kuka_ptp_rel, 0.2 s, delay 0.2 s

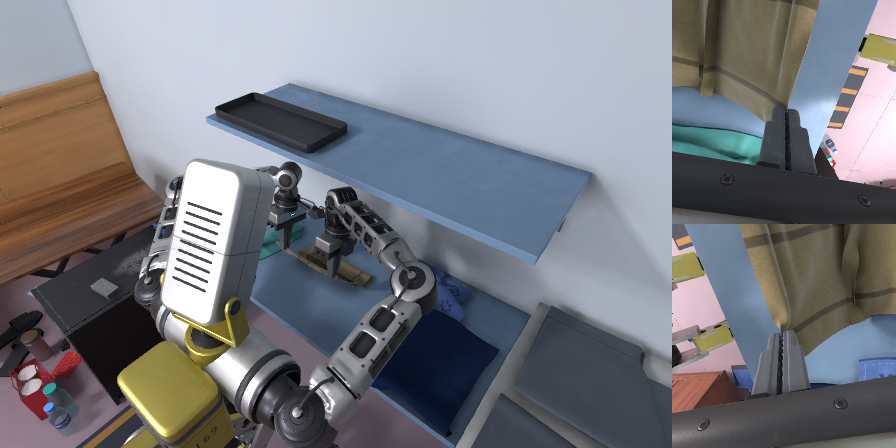R joints 109 8 -92 80 -60 98 -16, 395 21 117, -21 0 -98, 98 -1 -21, 2. L joints 108 45 -90 100 115 -107 -32, 392 196 121, -21 0 -98, -98 1 21, 2. Torso joints 187. Base. Camera -152 -477 873, 59 51 -63, 64 -76 -3

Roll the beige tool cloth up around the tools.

R: GRIP(0.0)
L: GRIP(0.0)
